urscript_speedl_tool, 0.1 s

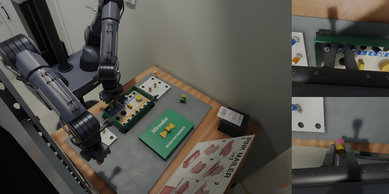R -161 668 277, 0 100 0, 86 -1 -51, 20. L -143 713 577, 0 100 0, 64 0 77, 19. Base. Camera 784, 2 75 67, 100 -3 0

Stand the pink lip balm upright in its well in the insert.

speedl(in_tool([0.128, -0.034, -0.019, 0.00, 0.01, -0.69]), a=5) # right
rq_move(214) # right
speedl(in_tool([-0.008, 0.052, -0.077, 0.00, 0.00, 0.00]), a=5) # left
rq_move(188) # left
set_base([0.000, 0.000, 0.00])
